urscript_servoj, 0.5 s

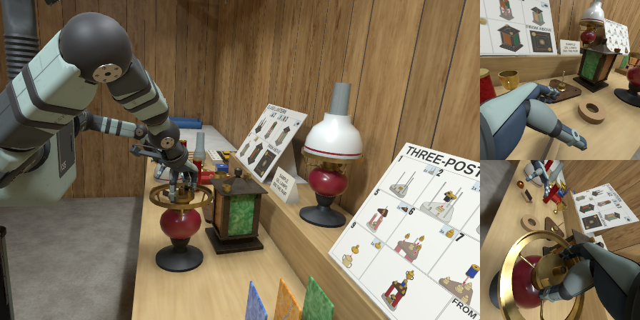R joints 138 31 51 129 29 1 -44, 410 -39 193, 0 0 -100, 62 78 -1, 62, tips 12 2 105, 20 76 105, 4 76 105, -8 34 50. L joints 131 101 38 97 37 -41 -66, 400 364 109, -10 -81 -57, -99 13 0, 81, tips 13 10 103, 18 -89 104, 3 -90 105, -11 -90 102. Torso joints 710. Base. Camera 345 -840 502, 26 93 -25, 97 -24 8
servoj([2.4088, 0.5349, 0.8939, 2.2564, 0.5128, 0.0186, -0.7682]) # right
rq_move(60) # right
set_thumb([0.012, 0.002, 0.105]) # right
set_index([0.020, 0.076, 0.105]) # right
set_middle([0.004, 0.076, 0.105]) # right
set_ring([-0.008, 0.034, 0.050]) # right
servoj([2.2801, 1.7626, 0.6622, 1.6983, 0.6516, -0.7225, -1.1456]) # left
rq_move(0) # left
set_thumb([0.013, 0.010, 0.103]) # left
set_index([0.018, -0.089, 0.104]) # left
set_middle([0.003, -0.090, 0.105]) # left
set_ring([-0.011, -0.090, 0.102]) # left
set_torso([0.710])
set_base([0.000, 0.000, 0.0000])

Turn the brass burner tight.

servoj([2.5501, 0.0547, 0.9927, 2.2687, 0.9679, 0.0476, 0.5684]) # right
rq_move(107) # right
set_thumb([0.016, 0.047, 0.095]) # right
set_index([0.018, 0.052, 0.102]) # right
set_middle([0.004, 0.052, 0.100]) # right
set_ring([-0.008, 0.035, 0.048]) # right
servoj([2.2807, 1.7638, 0.6659, 1.7012, 0.6550, -0.7194, -1.1446]) # left
set_middle([0.003, -0.089, 0.105]) # left
